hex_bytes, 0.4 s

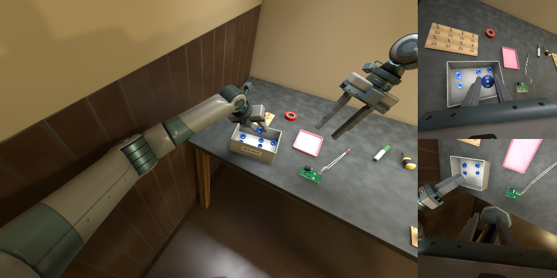R 379 425 430, -42 90 -12, 86 35 -38, 50. L 215 556 573, 55 79 29, 81 -42 -41, 36. Camera 1515, 0 73 68, 100 0 0

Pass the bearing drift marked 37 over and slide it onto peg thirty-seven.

9CC69D92DA516FDA7B9B58828BD7ED5389CE6F8CBF
